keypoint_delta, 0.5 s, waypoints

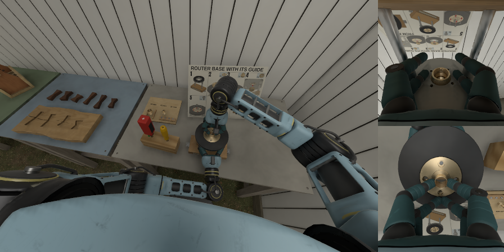R 106 485 296, 0 100 0, -99 0 17, 16, tips 18 -16 131, 19 16 131, -19 6 128, -19 -6 128. L 102 541 272, 4 -10 99, -100 0 4, 47, tips 18 32 132, 19 -31 131, -19 -32 131, -19 31 131. Base. Head 10 57. Camera 652, 0 84 54, 100 0 0

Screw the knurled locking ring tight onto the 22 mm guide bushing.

R496498499487500509513500495t500512496i499482493m500493497r500507497 L501499501504500499495500499t500499500i500500500m500501500r500500500 B500500500 E499500
